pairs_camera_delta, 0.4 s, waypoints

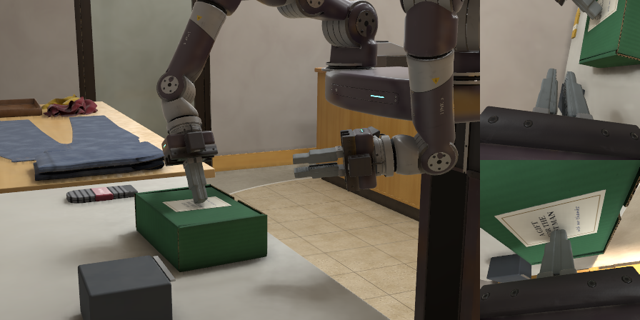R -77 68 1195, 23 94 -26, 90 -11 41, 0. L 103 9 1062, -99 11 11, 14 95 27, 13. Base. Camera 1204, -1 -98 -20

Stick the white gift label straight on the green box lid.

R: position x=+30 y=+0 z=+15 rotation rx=+0.0 ry=+0.0 rz=-0.1 grip=+1 | L: position x=+1 y=-1 z=+0 rotation rx=-0.4 ry=+0.0 rz=+0.0 | base forward=+0 left=+0 turn_left=+0.0
